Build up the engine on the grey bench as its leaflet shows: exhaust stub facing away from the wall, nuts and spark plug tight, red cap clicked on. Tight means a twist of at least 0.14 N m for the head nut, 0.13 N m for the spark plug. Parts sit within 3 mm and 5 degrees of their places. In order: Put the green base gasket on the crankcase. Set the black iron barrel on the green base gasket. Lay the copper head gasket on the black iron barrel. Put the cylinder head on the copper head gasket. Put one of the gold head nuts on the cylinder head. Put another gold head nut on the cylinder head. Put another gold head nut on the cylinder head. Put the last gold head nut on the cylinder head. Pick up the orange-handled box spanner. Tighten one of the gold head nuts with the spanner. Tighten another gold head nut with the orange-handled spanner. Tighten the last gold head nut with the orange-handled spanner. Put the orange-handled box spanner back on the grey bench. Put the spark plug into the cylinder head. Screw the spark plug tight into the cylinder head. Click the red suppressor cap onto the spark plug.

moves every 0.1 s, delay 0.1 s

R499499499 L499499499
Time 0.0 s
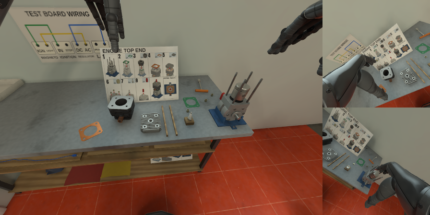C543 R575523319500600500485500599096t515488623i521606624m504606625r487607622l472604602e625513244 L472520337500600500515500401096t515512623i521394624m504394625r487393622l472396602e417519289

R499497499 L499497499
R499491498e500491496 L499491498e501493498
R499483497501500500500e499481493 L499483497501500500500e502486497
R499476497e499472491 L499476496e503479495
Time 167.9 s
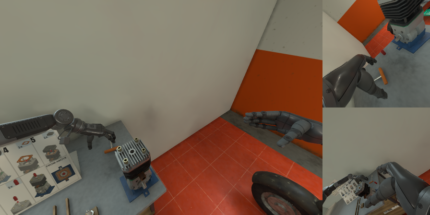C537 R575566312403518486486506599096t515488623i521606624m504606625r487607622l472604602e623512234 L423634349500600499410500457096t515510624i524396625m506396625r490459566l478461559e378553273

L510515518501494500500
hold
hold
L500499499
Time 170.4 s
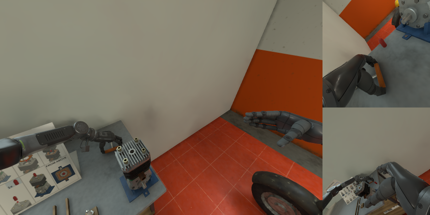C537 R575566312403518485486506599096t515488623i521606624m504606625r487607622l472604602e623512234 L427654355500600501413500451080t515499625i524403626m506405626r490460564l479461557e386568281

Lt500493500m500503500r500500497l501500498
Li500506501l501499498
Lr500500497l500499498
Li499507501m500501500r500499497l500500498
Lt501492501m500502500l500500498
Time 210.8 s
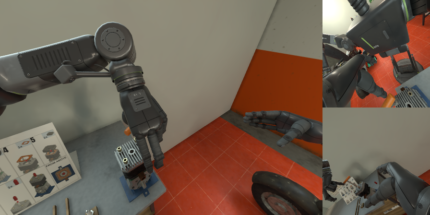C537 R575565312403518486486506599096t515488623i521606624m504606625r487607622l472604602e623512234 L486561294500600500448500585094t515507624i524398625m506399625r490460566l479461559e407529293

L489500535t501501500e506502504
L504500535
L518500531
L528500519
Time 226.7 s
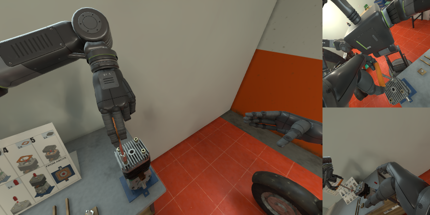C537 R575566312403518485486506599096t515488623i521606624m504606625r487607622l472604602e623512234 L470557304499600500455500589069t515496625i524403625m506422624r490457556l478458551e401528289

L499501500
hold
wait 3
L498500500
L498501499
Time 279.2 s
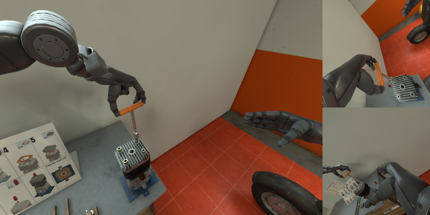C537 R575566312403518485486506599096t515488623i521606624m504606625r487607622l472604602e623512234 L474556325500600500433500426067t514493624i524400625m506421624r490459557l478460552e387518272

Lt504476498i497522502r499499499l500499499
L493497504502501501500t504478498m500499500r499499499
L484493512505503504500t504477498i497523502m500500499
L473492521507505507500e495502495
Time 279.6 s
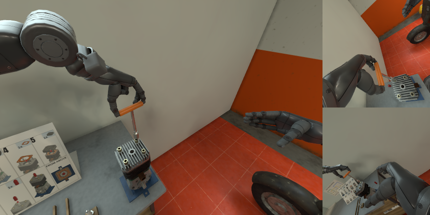C537 R575566312403518485486506599096t515488623i521606624m504606625r487607622l472604602e623512234 L472555326499600502432501426068t515493625i524400625m506421624r490457556l478458551e387518271

L464495528509507508500t502476498i498524502m500501500e493504494
L460501531510507508500
L459506532511506508500
L460513531510506507500
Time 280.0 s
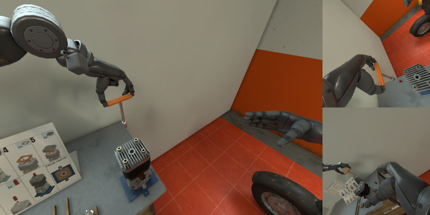C537 R575566312403518486486506599096t515488623i521606624m504606625r487607622l472604602e623512234 L461554336491599512427502432067t516493625i523401625m506422624r490457556l478458551e384520269

L461518531510506507500
L463523529509506506500
L465527527509506506500
L467531525509505505500e489520495
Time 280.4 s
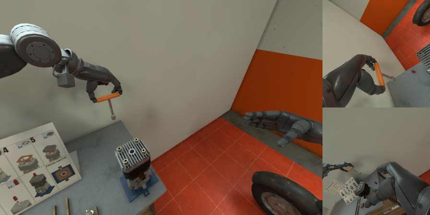C537 R575566312403518486486506599096t515488623i521606624m504606625r487607622l472604602e623512234 L446560348483595526421503439067t516494625i523401625m506422624r490457556l478458551e380527268

L469535523509505505500e491519496
L472539521508504504500e491521496
L475542519507504504500e493523499
L478544517506504503500e494522499
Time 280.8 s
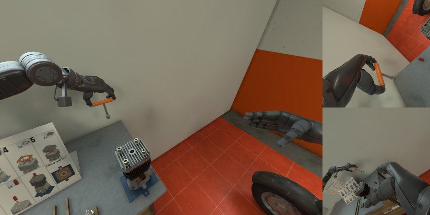C537 R575566312403518486486506599096t515488623i521606624m504606625r487607622l472604602e623512234 L434574358479590538417504444067t516494625i523401625m506422624r490457556l478458551e376536267

L480546515506503503500
L482547513506503502500
L485549511505503502500
L487550509505502502500
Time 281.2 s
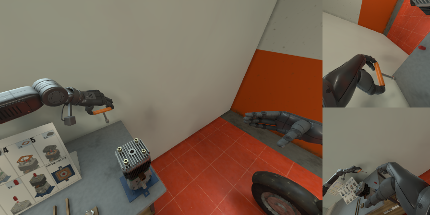C537 R575566312403518486486506599096t515488623i521606624m504606625r487607622l472604602e623512234 L426592365478586546414505449067t516494625i523401625m506422624r490457556l478458551e374545267

L490551507504502502500e501521504
L491548506503502502500e502517504
L494543505503502501500
L496530502
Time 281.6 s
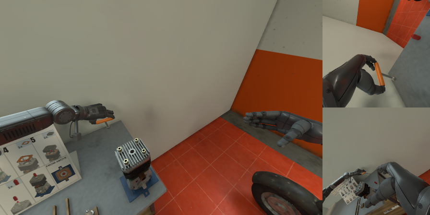C537 R575566312403518486486506599096t515488623i521606624m504606625r487607622l472604602e623512234 L422612369477583550413505452067t516494625i523401625m506422624r490457556l478458551e374553268

L497516500
hold
hold
hold
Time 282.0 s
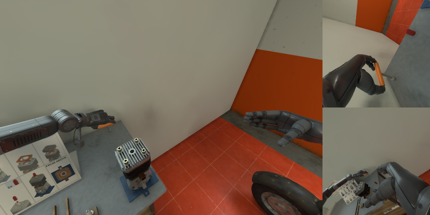C537 R575565312403518485486506599096t515488623i521606624m504606625r487607622l472604602e623512234 L420620369477582552412505452067t516494625i523401625m506422624r490457556l478458551e375557269

hold
hold
L500498500
hold
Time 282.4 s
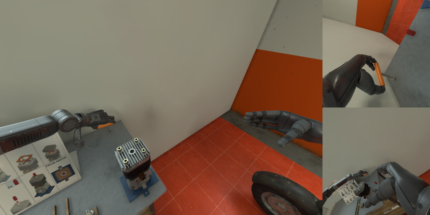C537 R575565312403518485486506599096t515488623i521606624m504606625r487607622l472604602e623512234 L421620369477582552412506452067t516494625i523401625m506422624r490457556l478458551e375557269

Lt501476497m500499500
hold
hold
L500512497499500500500t501488500i499510502
L502525494497500498500t501500500i500501500m500501500
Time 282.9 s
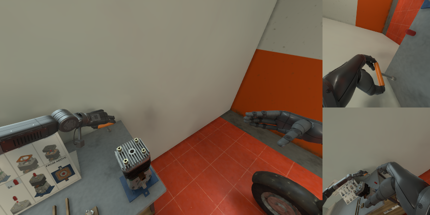C537 R575565312403518485486506599096t515488623i521606624m504606625r487607622l472604602e623512234 L421620370477582552412506452068t515493624i523401625m506421624r490457556l478458551e375557269

L505532487491500496500i500501500
L508528482485500493500t500499500
L509529479481500492500
L508529481481500491500t499495500i500506501m501500501r501502510l501503509
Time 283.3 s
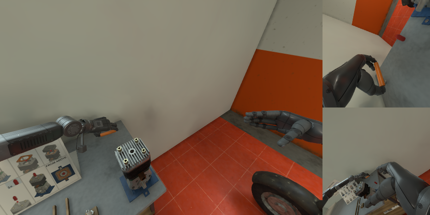C537 R575565312403518485486506599096t515488623i521606624m504606625r487607622l472604602e623512234 L423632364482590540413504452070t516496624i524399624m506422624r490457556l478458551e376561270

L506532484481500491500t500491500i500508501m500502500r501502508l501502507
L505533487481500491500t500488500i499509502m500503500r500500503l501500503e512520511
L504533491480500491500i499507502r500500497l501499498
L503530494482500492500t501490500r500500497
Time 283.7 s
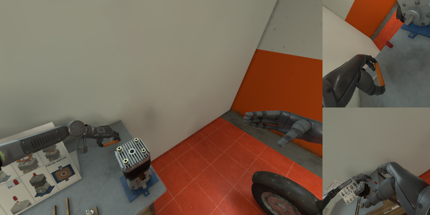C537 R575565312403518486486506599096t515488623i521606624m504606625r487607622l472604602e623512234 L426645357494599515413502451067t515494624i524400625m506424624r490459562l479460556e379568273

L502524496488500494500t501493500i499507501m500499500r500500497l500500498
L500516498494500497500t501494500
L500507499
L499503499t501494500i499506501r500499500
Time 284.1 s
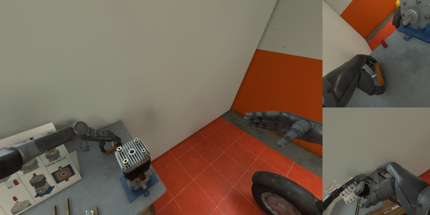C537 R575566312403518485486506599096t515488623i521606624m504606625r487607622l472604602e623512234 L427654355501600500413501451068t515495624i524400625m506424624r490459559l479460554e385575277

Lt501495500m501499501r500500501l500500501
Li499505501m501498501r500500502
Lt501496500l500500502
Lt500498500i500502500m500499500l500500501
Lt499500500i501500500m500501500r500500499l500500499
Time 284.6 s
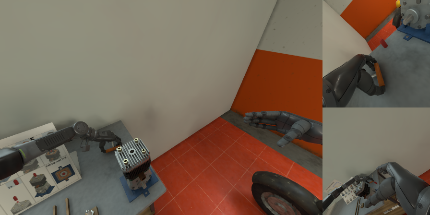C537 R575566312403518485486506599096t515488623i521606624m504606625r487607622l472604602e623512234 L427654355501600500413501451069t516495624i524400625m506423625r490459561l478460555e385576278

Lt500501500i500499500m500499500
Lt500502500i500498500m500498500
Lt500502500i499498500m500497500
Lt500503500i500498500m500496500
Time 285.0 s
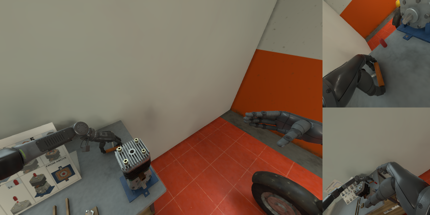C537 R575566312403518485486506599096t515488623i521606624m504606625r487607622l472604602e623512234 L427654355501600500413501451072t515497624i524398624m506422625r490459560l478460554e385576278

Lt500507500i500496500m500485500r500500502l500500502
Lt500511500i500497500m500472499
hold
Lm500490500r500500502l500500502
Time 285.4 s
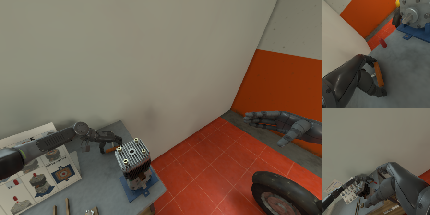C537 R575566312403518485486506599096t515488623i521606624m504606625r487607622l472604602e623512234 L427654355500600500413501451095t515506624i524393624m506401625r490459561l478460556e385576278

Lm500501501
Li500501500r500500502
Li500502501r500500502l500500502
Li500503501
Li500503501r500501502l501501502
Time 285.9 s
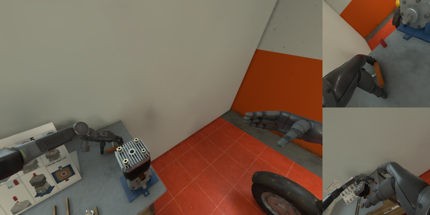C537 R575566312403518485486506599096t515488623i521606624m504606625r487607622l472604602e623512234 L427654355500600500413501451096t515509624i524395624m506397625r490459564l478460558e385576278

hold
hold
hold
L500487500t500494500m500505500
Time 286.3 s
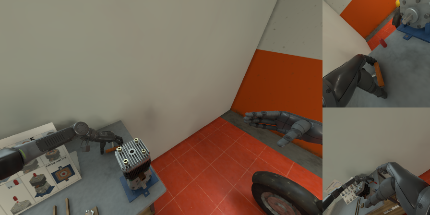C537 R575566312403518485486506599096t515488623i521606624m504606625r487607622l472604602e623512234 L427654355500600500413501451096t515509624i524397625m506397625r490460566l479461560e385576278

L501474500500501500500t500488500m500511500
L501462498500503500500t500488500m500512500e491478497
L501460491500506500500t500489500m501512500e489476495
L501462476500515500500t500488500m501512500
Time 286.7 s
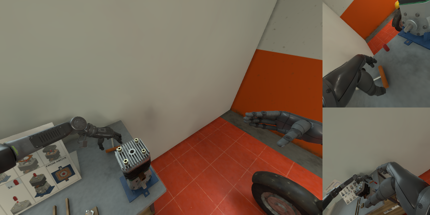C537 R575566312403518485486506599096t515488623i521606624m504606625r487607622l472604602e623512234 L428644355500600500412501453079t515497624i524398625m506409625r490460566l479461560e383571277

L502467460500524500500t500486500m500512500
L502474449499530500500t500487500m500512500
L502480444499531500500t500497500i500504501m500501500e484491479
L503486442499531499500t501485497i499513501m500506498r500500498l500500498e485493478
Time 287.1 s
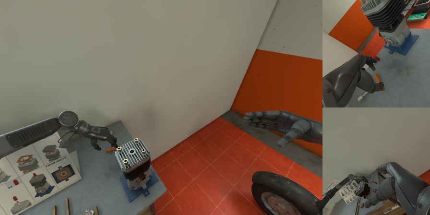C537 R575566312403518485486506599096t515488623i521606624m504606625r487607622l472604602e623512234 L429632339500600500401500483056t515482624i524398625m506424625r490460566l479461560e377565271

L503490442499530499500t500499500i500504500m500504500r499500500l501500500e486492478
L503493441499530500500t499499500i500505499l500500501
L503495441499530500500t499504501i500507499l500500501
L503498441499531500500i500510499r500500501
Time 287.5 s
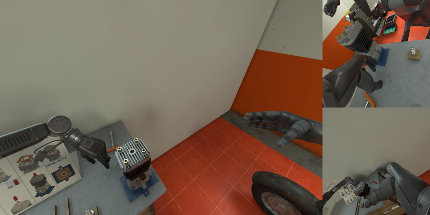C537 R575566312403518485486506599096t515488623i521606624m504606625r487607622l472604602e623512234 L430628317500600501403500523046t515478624i524407626m506427625r490460566l479461560e371562262

L503501441499531500500i500511500
L503504440499532500500i500512500e494500486
L503506443499532500500t500499500i500506501m500502500e495499489
L503508451499530500500t502481496i499507499m500509497r500499498l500500498e497499494
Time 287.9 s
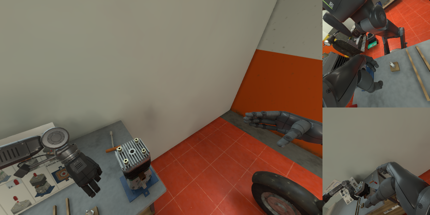C537 R575565312403518485486506599096t515488623i521606624m504606625r487607622l472604602e623512234 L432629291500600501424499565039t515479624i524423626m506428625r490460566l479461560e367562254

L502510461499525500500t500500501i500502500m500499500r500499500l501500500
L501507477499515499500t500499500i500503500m500499500
L500504491t499510501i501503500m500495501r500500501l500500501
Lt500505500
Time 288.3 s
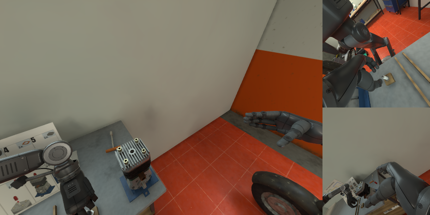C537 R575566312403518485486506599096t515488623i521606624m504606625r487607622l472604602e623512234 L432632281501600500441500581032t515474624i523425626m506429625r490459566l479461560e367562253

hold
hold
L500500500500501500500
L500502500
L499512501500500501500
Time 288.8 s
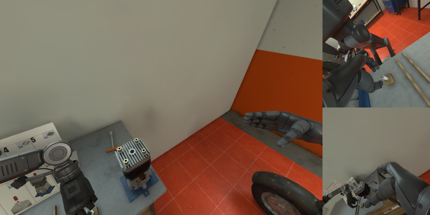C537 R575566312403518485486506599096t515488623i521606624m504606625r487607622l472604602e623512234 L432632280501600500441500581036t515478624i524428625m506428625r490459566l478461560e367563253

L498523501
L499532501
L499533501500500500500
L499529501
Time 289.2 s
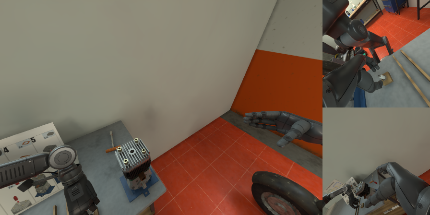C537 R575566312403518486486506599096t515488623i521606624m504606625r487607622l472604602e623512234 L432641281500600500441500581036t515478624i524428625m506428625r490459566l478461560e368567256

L499521500
L499512500
hold
hold
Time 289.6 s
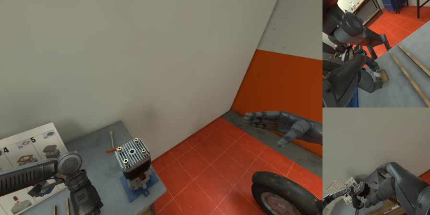C537 R575566312403518486486506599096t515488623i521606624m504606625r487607622l472604602e623512234 L432649280500600500441500581036t515478624i524428625m506428625r490459566l478461560e369570256

hold
Lt500495500i500504500m500504500
hold
Li500504500m500504500
Lt500496500i500504500m500504500
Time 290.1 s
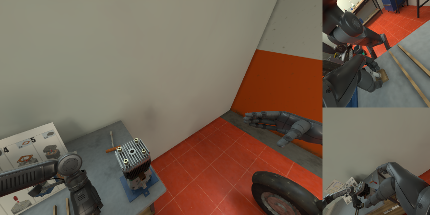C537 R575566312403518486486506599096t515488623i521606624m504606625r487607622l472604602e623512234 L432649281500600500441500581029t515475624i524431625m506431625r490459566l478461560e369570256

Li500504500m500504500
Lt500497500i500504500m500504500
Lt500496500i500504500m500504500
Li500504500m500504500
